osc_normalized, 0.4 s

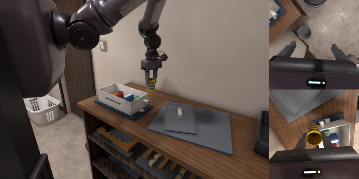R 277 -514 166, 0 0 -100, -52 86 0, 44. L 512 23 303, 0 0 -100, 0 100 0, 110. Base. Camera -477 -309 442, 91 -14 -38, -15 -99 0

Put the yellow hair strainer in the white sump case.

[0.316, 0.500, -0.001, 0.000, 0.000, 0.000, 0.30, 0.000, 0.000, 0.000, 0.000, 0.000, 0.000, -1.00, 0.000, 0.000, 0.000]
